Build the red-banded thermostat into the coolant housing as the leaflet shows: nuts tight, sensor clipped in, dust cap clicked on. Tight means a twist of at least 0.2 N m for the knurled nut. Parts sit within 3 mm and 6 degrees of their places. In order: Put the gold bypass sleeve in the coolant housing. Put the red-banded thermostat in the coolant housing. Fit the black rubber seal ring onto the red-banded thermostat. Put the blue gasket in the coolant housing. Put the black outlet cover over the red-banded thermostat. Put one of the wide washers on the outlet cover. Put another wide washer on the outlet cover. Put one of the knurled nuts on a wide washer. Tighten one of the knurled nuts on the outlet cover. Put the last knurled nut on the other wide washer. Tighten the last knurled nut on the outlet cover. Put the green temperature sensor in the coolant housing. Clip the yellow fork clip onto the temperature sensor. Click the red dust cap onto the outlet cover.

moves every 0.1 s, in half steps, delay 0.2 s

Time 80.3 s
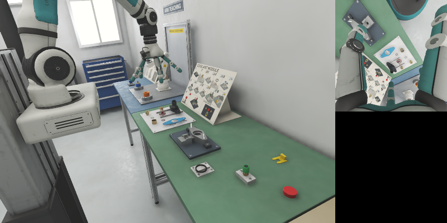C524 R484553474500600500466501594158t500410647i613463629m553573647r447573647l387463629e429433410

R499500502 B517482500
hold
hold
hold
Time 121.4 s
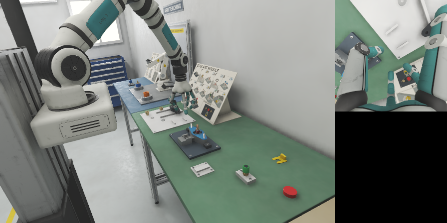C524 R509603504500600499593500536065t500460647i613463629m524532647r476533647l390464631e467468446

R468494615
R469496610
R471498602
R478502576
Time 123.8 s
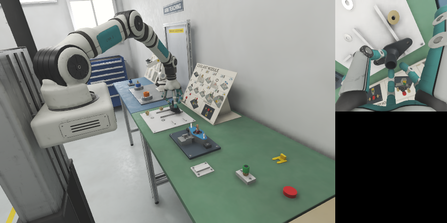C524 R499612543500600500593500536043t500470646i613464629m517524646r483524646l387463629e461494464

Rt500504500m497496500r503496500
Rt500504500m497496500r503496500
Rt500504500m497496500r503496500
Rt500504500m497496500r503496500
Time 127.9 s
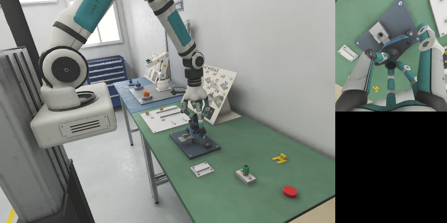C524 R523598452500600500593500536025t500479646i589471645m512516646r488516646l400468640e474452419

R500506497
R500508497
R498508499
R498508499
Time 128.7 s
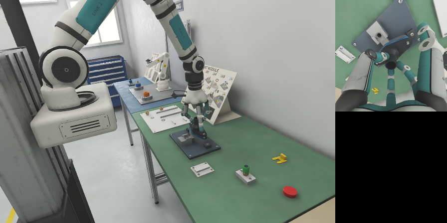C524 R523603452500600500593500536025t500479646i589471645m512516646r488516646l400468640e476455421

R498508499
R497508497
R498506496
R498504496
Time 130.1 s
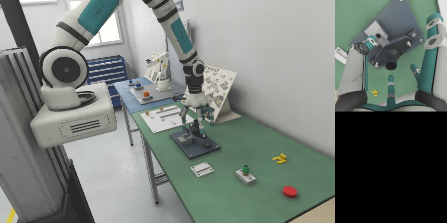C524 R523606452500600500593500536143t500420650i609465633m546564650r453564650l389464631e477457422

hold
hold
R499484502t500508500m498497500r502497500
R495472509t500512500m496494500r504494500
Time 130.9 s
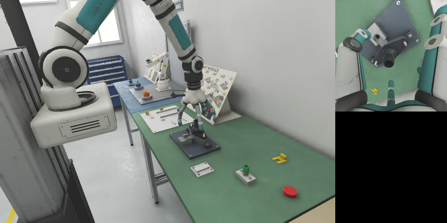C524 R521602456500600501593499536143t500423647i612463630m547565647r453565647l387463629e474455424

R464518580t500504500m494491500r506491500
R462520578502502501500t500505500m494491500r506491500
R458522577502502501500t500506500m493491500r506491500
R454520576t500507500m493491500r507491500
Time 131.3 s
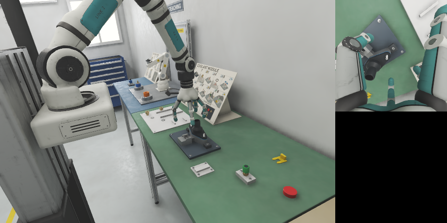C524 R514606474500600500594500535121t500429647i612463630m540555647r460555647l387463629e471460434

R449520572501502498500t500508500m493491500r507491500
R445520568501504498500t500508500m493491500r507491500
R442520566t500508500m493491500r507491500
R439520563502502501500t500508499m493491496r507491496
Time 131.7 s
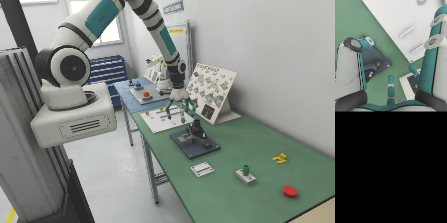C524 R504611491501600500594500533098t500438647i612463630m532544647r468544647l387463629e466465445

R434522559502502501500t500509499m493490492r507490492
R434522557502502501500t500509500m494491489r507491489
R442520550t500510498m494492489r506492489
R451518542t500511494m494492493r506492493
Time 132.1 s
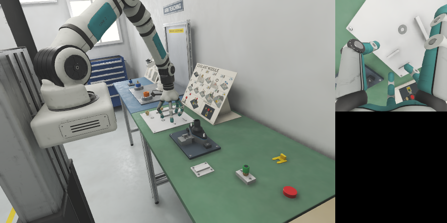C524 R490616504500600500595500531070t500449646i612463630m523532641r477532641l387463629e460471453

R464516530t500511491m497496497r502496497
R477514517503502500500t500510489m498497499r502497499
R489508507t500510492m499498500r501498500
R494502500500500500500t500507497m499499499r501499499
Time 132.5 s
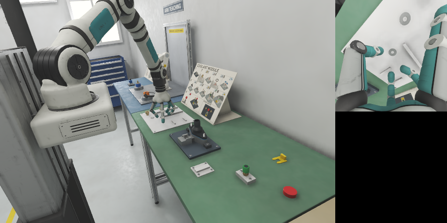C524 R481620513500600500595500531048t500463639i612463630m517524633r483524633l387463629e456475458

Rt500500502i499500501m498497498r502497498l502501502
Rt500497501i500500499m500499500r501499500l500500499
Rt500501498l500500499
Rt500504497l499499499
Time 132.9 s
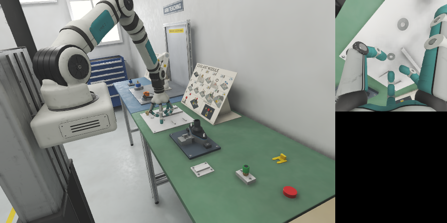C524 R480621514500600500595500530040t500469635i612463630m516522632r484522632l388464630e455476459

Rm499499500r501499500
Rt500506499m498498500r502498500
R500500497t500502499i503499497m498499499r501498499l501501501
R500510497t500501500i504499496m499500500r500499500l500501500
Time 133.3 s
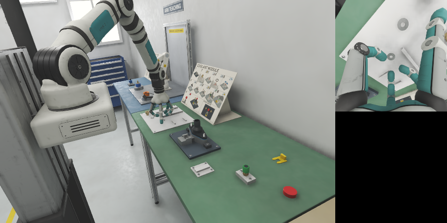C524 R480621514500600500595500530037t500472632i609464633m516521632r485521632l387463629e455476459

R498522499
R498528499t500502499i503499497m499498499r501498499l501500501
R498528499t500501500i504499496m500499500r501500500l500499500
R500524497r501500500
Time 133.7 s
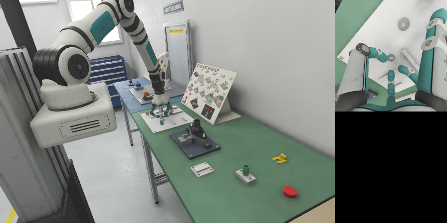C524 R480625514500600500595500530034t500474632i609465633m514520632r485520632l387464629e456479460

R500516497t500503499i502499498m498498499r502498499l503501503
Rt500500501i504499496m500500501r500500501l499500500
R498500499t500502499i503499497m499498499r501498499l501501501
Rt500499501m501501501r499501501l499500499
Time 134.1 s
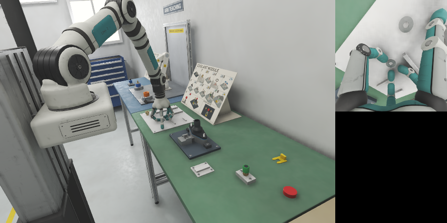C524 R480630514500600500595500530030t500477631i609465633m513519632r487519632l389464630e457482461

Ri503499497l499500499
Rt500501501i505498495m500500501r500499501
Rt500504501i504499496m497497501r502497501
Rr503496500
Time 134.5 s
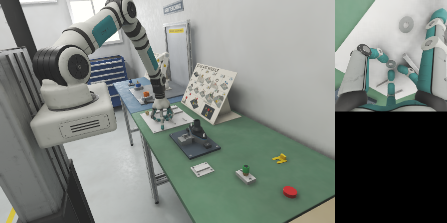C524 R480630514500600500595500530031t500477632i609465633m514519632r487519632l390464632e457482462

Rt500505500m497496500r503496500
Rt500505500m497496500r503496500
Rt500505500m497496500r503496500
Rt500505500m497496500r503496500
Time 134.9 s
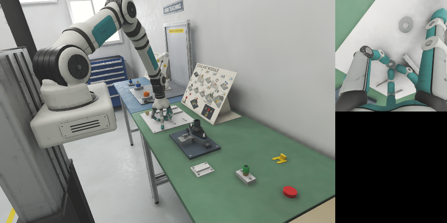C524 R480630514500600500595500530019t500483632i609465633m510515633r490514632l389464631e457482462

Rt500501499m500499499r501499499
Rt500503497i502499498m498497497r502498497l501500500
Rt500503496i498500501r502497496l504501503
Ri496501503r502497497l505501504
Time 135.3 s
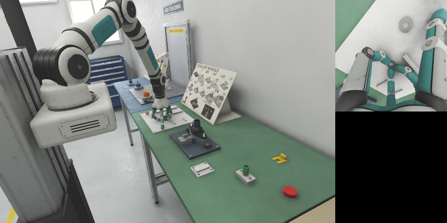C524 R480629514500600500595500530017t500483633i609465633m510514633r490513633l390464632e457482462

R498500496i496501503l504501503
Ri496501503r502498498l504501503
hold
hold
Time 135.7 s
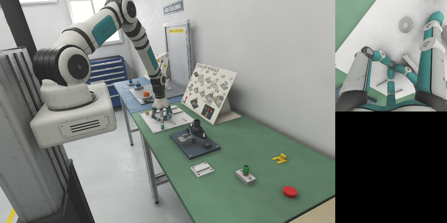C524 R480629514500600500595500530017t500483632i605466636m510514633r490513633l394466635e457482461

R500490497t500503498i497501502l503501503
R501476496
R510464482
R523454467
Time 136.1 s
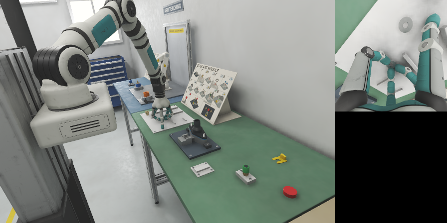C524 R480627514500600500595500530017t500483632i599468640m510514633r490513633l398467638e457480461

R539456444500502500500l501500501
R554464427500504500500
R561472415500506500500
R565474411500506500500l500500499
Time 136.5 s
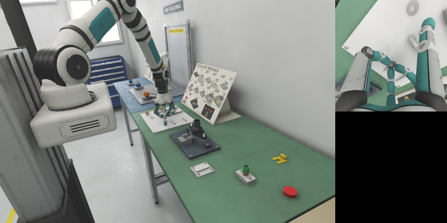C524 R488619503500600500596500529017t500483632i598468641m510514633r490513633l398467639e461471453

R566476409500506500500
R566478409500506500500
R567480412498504499500
R563482417498504499500
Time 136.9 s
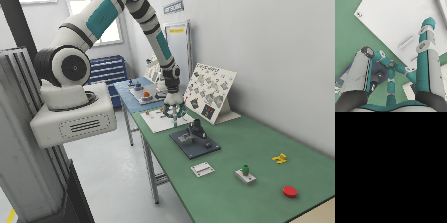C524 R503614484499600501597500524017t500483632i598468642m510514633r490513632l402468641e469464442

R552486426498504499500
R543492440
R531500458
R519506471500502500500
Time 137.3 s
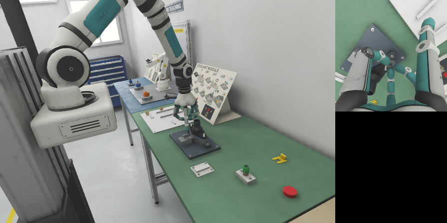C524 R515611469500600501598500522017t500483632i598468642m510514633r490513632l403468642e475462433

R507506485
hold
hold
R498498499
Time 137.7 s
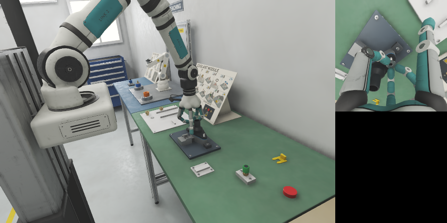C524 R518612465500600501598500521017t500483632i598468642m510514633r490513632l403468642e477462431

hold
R498500499498500499500
R498502499
R498506499
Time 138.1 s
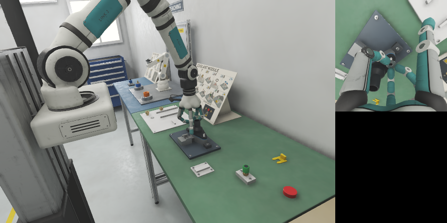C524 R518613465500600500598500521017t500483632i598468642m510514633r490513632l403468642e477463431

R500508497
R500508497
R498506499
R498508499
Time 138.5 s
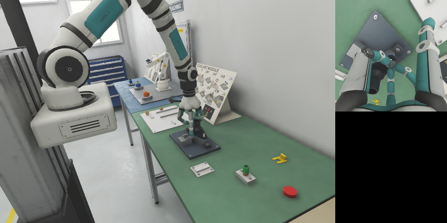C524 R518615466500600500598500521017t500483632i598468642m510514633r490513632l403468642e478464432

R500508497
R500508497
R500508497
R498504499
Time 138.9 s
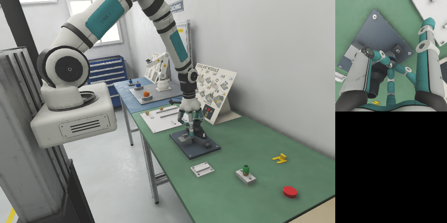C524 R518617466500600500598500521017t500483632i598468642m510514633r490513632l403468642e479465433

hold
hold
hold
R500498497500498500500t500502499i502499499m499498499r501499499l498499498
Rt500499500i501500500m500499500r500499500l499500500
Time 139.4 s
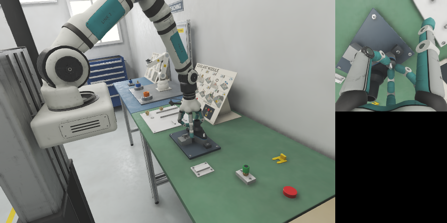C524 R518617466500600500598500521017t500483632i598468642m510514633r490513632l403468642e479466433

Rm500501500r500501500
Rt500499500m501501500r499501500
Rt500498500i503499498m502502500r498502500l497499498
Rt500495500i506498495m504505500r497505500l491497493
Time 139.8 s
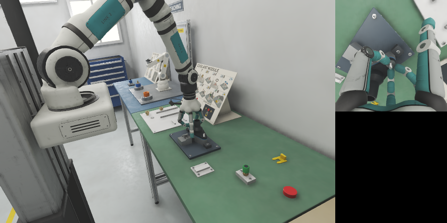C524 R518617466500600500598500522018t500482633i597469642m510514633r490514632l403468642e479466433

Rt500495500i511496492r497505500
Ri508497494l493498494
R498494499t500499500m501501500r499501500l492497493
R496474502t500499500i509497492m501501500r499501500l493498494
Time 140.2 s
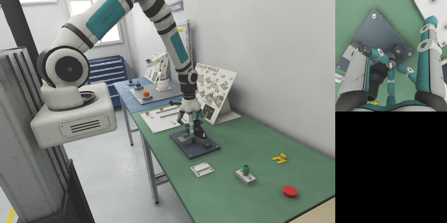C524 R518617466500600500598500522029t500477633i603466637m513519633r487518632l395466636e479466433

R488458508
R465462536500498500500
R439480563500492500500
R423496582500488500500i504499496
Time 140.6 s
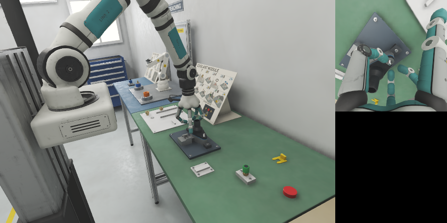C524 R515611469500600500597500523031t500477633i609464632m514519633r486519632l388464630e474462433

R418506588502484501500
R418512588502482501500
R418514588502480501500
R418514588502480501500
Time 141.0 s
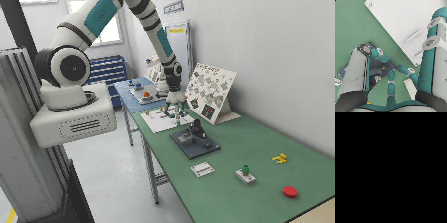C524 R497612488500600500594500533032t500476633i610464632m514519633r486519632l388464630e465463444

R418514588502480501500
R419514589500480500500
R419516586500482500500
R422516583503484500500
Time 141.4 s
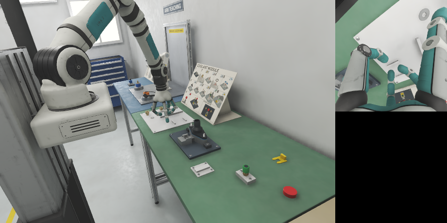C524 R479616508500600499588500547032t500476633i610464632m514519633r486519632l388464630e455469455

R429516574503486500500
R447516557502490501500
R465516536
R483508517502498501500
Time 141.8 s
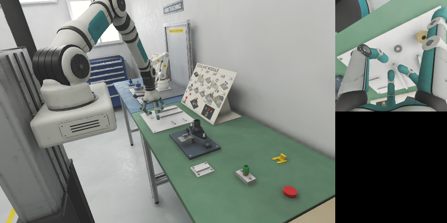C524 R465620524501600499583500556032t500476633i610464632m514519633r486519632l388464630e446477463

R495500503
hold
hold
R498510499
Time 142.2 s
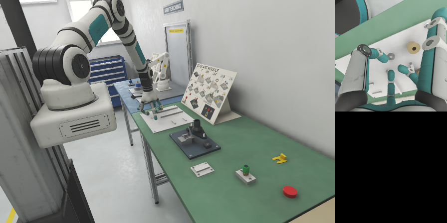C524 R462621526500600500582500557032t500476633i610464632m514519633r486519632l388464630e445479464

R498524499
R500530497
R500530497
R500524497
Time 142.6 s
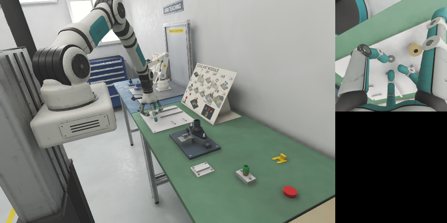C524 R462626526500600500582500557032t500476633i610464632m514519633r486519632l388464630e446482466

R498516499
hold
R498500496
hold
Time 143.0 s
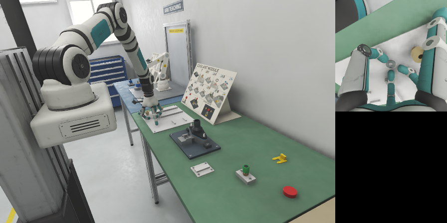C524 R462630527500600500582500557031t500477632i610464632m514519632r486519632l388464630e446485467

hold
Rt500503500i503499497m498497500r502498500
Rt500504500m497496500r503496500
Rt500504500
Rt500504500m497496500r503496500
Rt500504501m497496501r503497501
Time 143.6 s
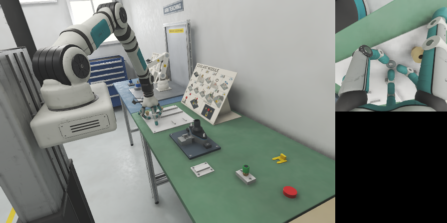C524 R462630526500600500582500557024t500480632i610464632m512516632r488516632l388464630e446485467

Rt500504501r503497501
Rt500502500r501499500
Rt500501498i502499498m499499498r501499498
Rt500503497i499500501m498497497r502497497l506502505
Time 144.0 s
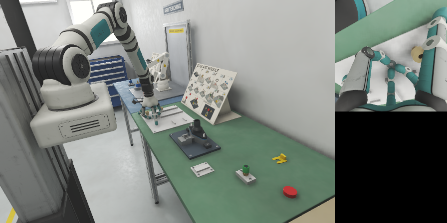C524 R462629526500600500582500557018t500483633i610464632m510514634r490514633l388464630e446485467

Ri496501503
Rt500503498i494502505m498498498r502498498l506502505
Ri495502504l506502505
Ri494502505l506502505
